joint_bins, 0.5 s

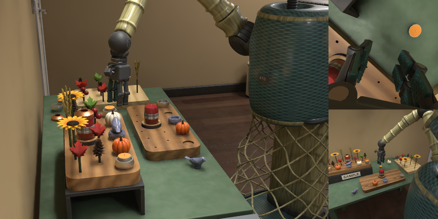R joints 145 25 12 108 -42 -42 23, 733 -296 147, 9 0 -100, 9 -100 1, 50. Torso joints 554. Camera 1636 1153 746, -58 -73 -35, -78 62 0

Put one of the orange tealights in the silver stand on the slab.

90 138 133 78 136 105 95 113 128
